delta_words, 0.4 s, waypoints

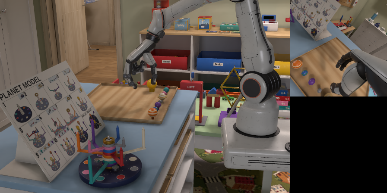R -17 481 1561, 18 98 -8, -98 18 -3, 62, tips 22 25 177, 33 108 178, 9 108 178, -14 57 94, -30 55 84. Base. Camera 590, -1 33 94, 100 2 0

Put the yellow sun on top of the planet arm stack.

R right 31 down 15 away 161 tipaway 4 ccw 18 tipright 2 close 1t500500500i500500500m500500500r500500500l500501499
